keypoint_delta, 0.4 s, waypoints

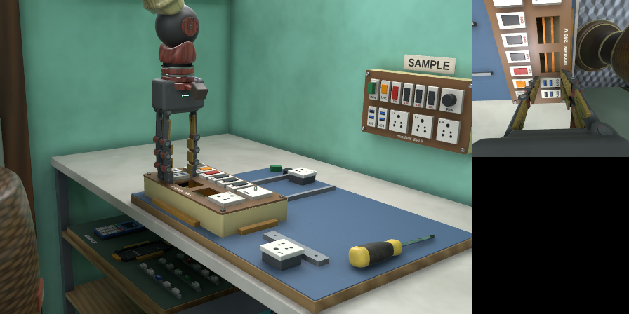R -108 295 1044, 0 100 0, -80 0 -60, 47. Camera 380, 1 25 97, 100 -2 0

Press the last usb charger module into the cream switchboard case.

R500500500512500508488500490
